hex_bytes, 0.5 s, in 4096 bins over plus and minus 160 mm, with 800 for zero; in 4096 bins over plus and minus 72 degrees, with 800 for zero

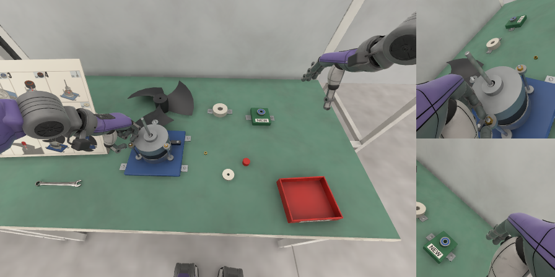R 301 326 391, 0 100 0, -15 0 99, 96, tips 15 -12 123, 21 106 124, 4 106 125, -13 107 122. L -238 448 290, 0 100 -8, -55 -6 -84, 6, tips 17 -32 106, 18 -61 108, 6 -43 74, -10 -40 66. Base. Head 4 55. Camera 536, 0 82 57, 100 0 0

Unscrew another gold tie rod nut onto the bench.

8008008008008008000008008008008008008008008008008008008008147E17FE7CA7C4C5EEE98008008007F27EF800800800800800800800800800800800800
